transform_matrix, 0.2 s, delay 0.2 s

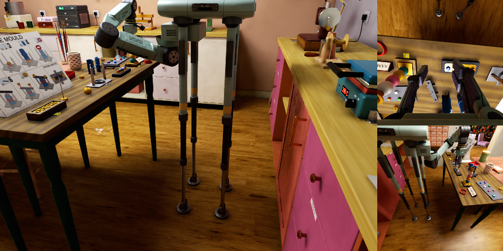R 484 -91 1005, 5 0 -100, -9 100 -1, 55. Base. Camera -243 1458 1285, 21 -88 -43, -97 -23 -1
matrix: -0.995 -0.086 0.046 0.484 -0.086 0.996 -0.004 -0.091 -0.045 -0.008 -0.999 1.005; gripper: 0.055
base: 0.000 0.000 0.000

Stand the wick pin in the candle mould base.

matrix: -0.955 -0.264 0.133 0.503 -0.261 0.965 0.039 0.013 -0.139 0.002 -0.990 1.015; gripper: 0.024
